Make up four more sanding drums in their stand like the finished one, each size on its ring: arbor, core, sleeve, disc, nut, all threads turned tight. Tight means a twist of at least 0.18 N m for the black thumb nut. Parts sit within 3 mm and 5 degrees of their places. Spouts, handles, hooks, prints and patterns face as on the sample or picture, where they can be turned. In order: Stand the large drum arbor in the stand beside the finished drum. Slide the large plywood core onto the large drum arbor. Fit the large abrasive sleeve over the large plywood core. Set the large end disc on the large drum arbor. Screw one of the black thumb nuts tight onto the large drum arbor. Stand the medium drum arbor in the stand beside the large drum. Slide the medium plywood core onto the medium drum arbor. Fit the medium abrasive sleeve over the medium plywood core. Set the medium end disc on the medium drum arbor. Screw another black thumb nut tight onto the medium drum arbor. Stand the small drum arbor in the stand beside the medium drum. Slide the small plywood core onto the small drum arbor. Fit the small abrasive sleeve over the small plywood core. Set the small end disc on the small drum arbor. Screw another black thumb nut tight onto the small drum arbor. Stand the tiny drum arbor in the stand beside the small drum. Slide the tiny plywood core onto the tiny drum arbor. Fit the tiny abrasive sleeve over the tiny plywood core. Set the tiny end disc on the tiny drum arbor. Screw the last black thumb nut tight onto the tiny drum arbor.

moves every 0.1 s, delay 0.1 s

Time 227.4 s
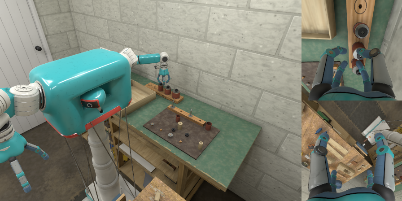C535 R407611325495600493568509573126t500427623i572500623m500572623r428500623e335573326 L525687582500600501493499600036t500525623i525500624m500475623r476500623e450634567

L515497448499485500500e527513497
L515498448500484500500e529511497
L515500448500483500500e532516493
L515501448499484500500e534515492
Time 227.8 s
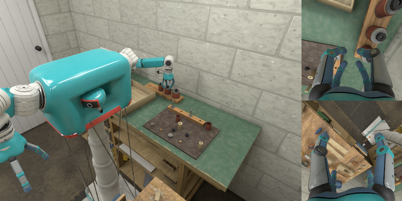C535 R407611325495600493568509573126t500427623i572500623m500572623r428500623e335573326 L531686562500600501473499596036t500525623i524500624m500475623r476500623e457639566

L515504449499485500500e535506496
L513508455500486500500e533503497
L509511464500488500500e527508493
L505512476499492500500
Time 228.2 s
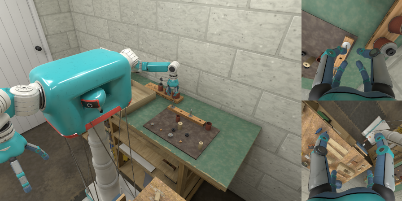C535 R407611325495600493568509573126t500427623i572500623m500572623r428500623e335573326 L539689539500600501450499587036t500525623i524500624m500475623r476500623e469643563

L502512488499495500500
L500509495
L499506498
hold
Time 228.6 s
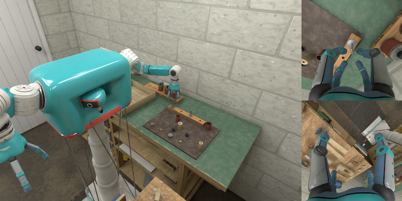C535 R407611325495600493568509573126t500427623i572500623m500572623r428500623e335573326 L540693535500600501445500583036t500525623i524500624m500475623r476500623e472646561

L499502499
hold
hold
L498500498
hold
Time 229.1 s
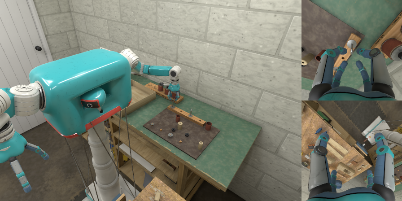C535 R407611325495600493568509573126t500427623i572500623m500572623r428500623e335573326 L540694535500600500445500583036t500525623i524500624m500475623r476500623e472647561

L498502499
L498513499
L498523499
L498527499
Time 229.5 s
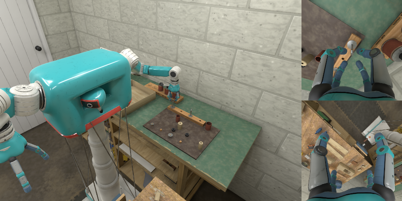C535 R407611325495600493568509573126t500427623i572500623m500572623r428500623e335573326 L540695535500600500445500583036t500525623i524500624m500475623r476500623e471647560

L498525499
L499518499
L499511499
L499506498
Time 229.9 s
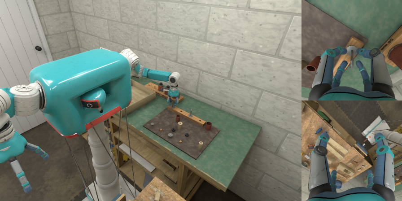C535 R407611325495600493568509573126t500427623i572500623m500572623r428500623e335573326 L540706535500600500445500583036t500525623i524500624m500475623r476500623e470650558

L499503499
hold
hold
hold
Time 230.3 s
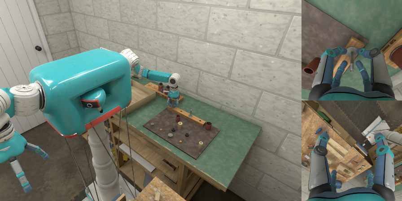C535 R407611325495600493568509573126t500427623i572500623m500572623r428500623e335573326 L540708535500600500445500583036t500525623i524500624m500475623r476500623e470651558

Lt500495500i494500500m500505500r505500500
hold
Lt500495500i493500499m500506500r505500500
Lt500495500i493500499m500506500r505500500
Lt500495500i494500500m500506500r505500500
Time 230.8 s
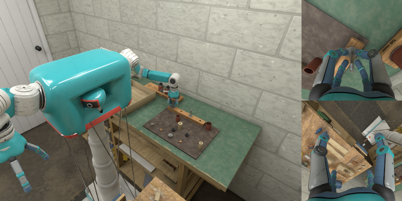C535 R407611325495600493568509573126t500427623i572500623m500572623r428500623e335573326 L540708535500600500445500583026t500520623i518500623m500480623r480500623e470651558

Lt500495500i495500500m500506500r505500500
Lt500495500i495500500m500506500r505500500
Lt500495500i494500500m500506500r505500500
Lt500495500i494500500m500506500r505500500
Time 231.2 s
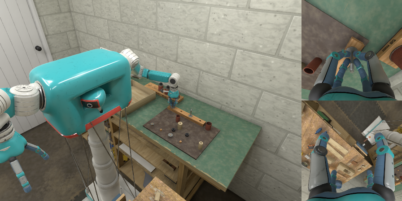C535 R407611325495600493568509573126t500427623i572500623m500572623r428500623e335573326 L540708535500600500445500583013t500513623i512500623m500487624r486500623e470651558

Lt500495500i494500500m500506499r506500500
Lt500495500i494500499m500507499r506500499
Lt500498500i497500499m500503499r506500499
Lt500497498i494500497m500506497r505500497
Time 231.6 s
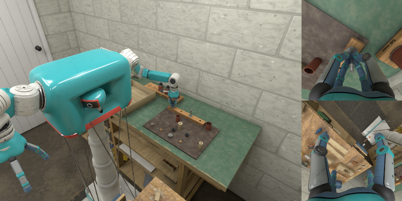C535 R407611325495600493568509573126t500427623i572500623m500572623r428500623e335573326 L540708535500600500445500583005t500509624i508500624m500491624r490500624e470651558

Lt500494496i489500493m500511493r510500494
L499496498
L498486498t500494496
L495476501500499500500i491500495m500509495
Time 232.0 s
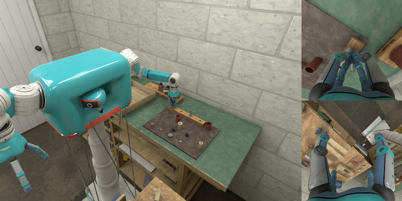C535 R407611325495600493568509573126t500427623i572500623m500572623r428500623e335573326 L540707535500600500445500583003t500509623i507500623m500492623r490500623e470651558

L490469505500497500500
L483469512500494500500
L474476521500491500500e478490507
L468484527500489500500e470492504
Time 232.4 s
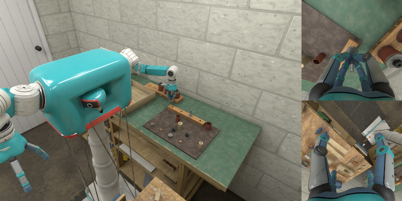C535 R407611325495600493568509573126t500427623i572500623m500572623r428500623e335573325 L534694539500600500439500579003t500509623i507500623m500492623r490500623e466646562

L467490531500487501500e468492503
L468494534500485501500
L471497536500484500500
L474498538500483500500
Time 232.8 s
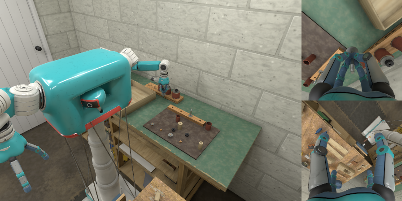C535 R407611325495600493568509573126t500427623i572500623m500572623r428500623e335573326 L521690554500600500424500565003t500509623i507500623m500492623r490500623e449641563

L476499540500483500500
L478499541500482500500
L481499542501482500500
L485499543501482500500
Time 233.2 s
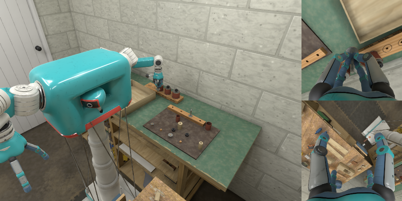C535 R407611325495600493568509573126t500427623i572500623m500572623r428500623e335573325 L512689570500600500411500545003t500509623i507500623m500492623r490500623e437638562

L488500544500483500500
L491502545500483500500
L494505544500484500500
L496509543501485500500
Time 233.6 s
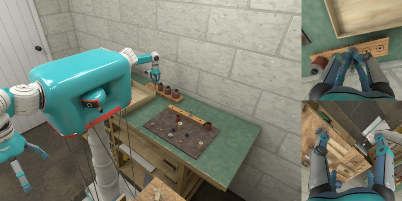C535 R407611325495600493568509573126t500427623i572500623m500572623r428500623e335573326 L506689593500600500401500517003t500509623i507500623m500492623r490500623e436635562

L499513539501487500500
L500517530501489500500
L500520519500490500500
L499518509500493500500
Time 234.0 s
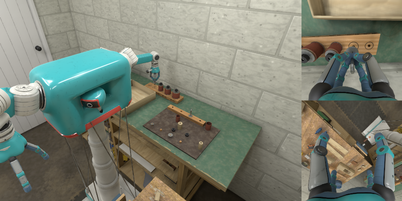C535 R407611325495600493568509573126t500427623i572500623m500572623r428500623e335573326 L506696609499600500400499498003t500509623i507500623m500492623r491500623e443636565

L499513502i491501495r510501494
L499508498
L499505498
L499503498
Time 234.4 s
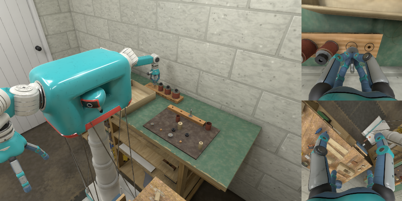C535 R407611325495600493568509573126t500427623i572500623m500572623r428500623e335573326 L506701611499600500400499493003t500509623i507500623m500492623r491500623e446638564

L499502498
hold
Li491501495r510501495
Li491501495r510501495
Li491501495r510501495
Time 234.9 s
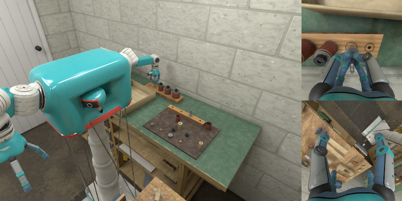C535 R407611325495600493568509573126t500427623i572500623m500572623r428500623e335573326 L506702611499600500400499493003t500509623i507500623m500492623r491500623e446638564

Li491501495r510501494
Li491501495r510501494
Li491501495r510501494
Li491501495r510501495
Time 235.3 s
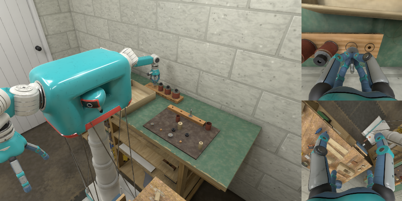C535 R407611325495600493568509573126t500427623i572500623m500572623r428500623e335573326 L506702611499600500400499494003t500509623i507500623m500492623r491500623e446638564

Li491501495r510501495
L499500497i491502495r510501495
L499501495i491502495r510502495
L499501495i491502495r510502495
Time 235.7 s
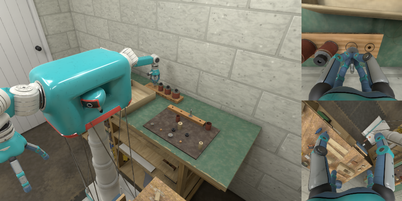C535 R407611325495600493568509573126t500427623i572500623m500572623r428500623e335573326 L506702611499600500400499494003t500509623i507500623m500492623r490500623e446638564

L499501496i491502495r510502495
Li491502495r510502495
Li491502495r510502495
L499501498i491502495r510502495
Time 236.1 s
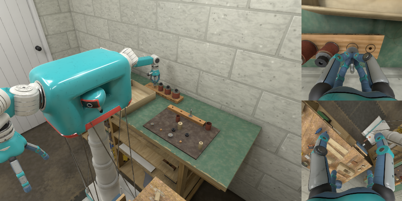C535 R407611325495600493568509573126t500427623i572500623m500572623r428500623e335573326 L506702610499600500400499494003t500509623i507500623m500492623r490500623e446639564

Li491502495r510502495
Li491502496m499508496r510502495
Li491502496r510502495
Li491502495r510502495
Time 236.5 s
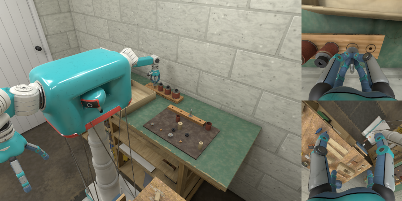C535 R407611325495600493568509573126t500427623i572500623m500572623r428500623e335573326 L506702610499600500400499494003t500509623i507500623m500492623r490500623e446639564

Li491502495r510502495
Lt500494497i491502495r510502495
Li491502495r510502494
L499500499i491502495r510502494
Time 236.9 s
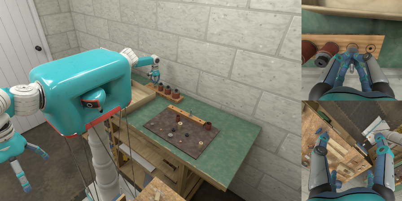C535 R407611325495600493568509573126t500427623i572500623m500572623r428500623e335573326 L506702610499600500400499494003t500509623i507500623m500492623r490500623e446639564

Li491502495m499509495r510502494
L500501499i491502495r510502495
Li491502495m499509495r510502495
Li491502495r510502495
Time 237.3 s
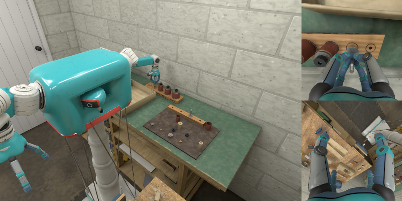C535 R407611325495600493568509573126t500427623i572500623m500572623r428500623e335573326 L507703610499600500400499493003t500509623i507500623m500492623r490500623e447639564

L498501497i491502495r510502495
L498503497i491502495m499508496r510502495
L498504498i491502495m499508496r510502495
L499504498i491502495m499508496r510502495
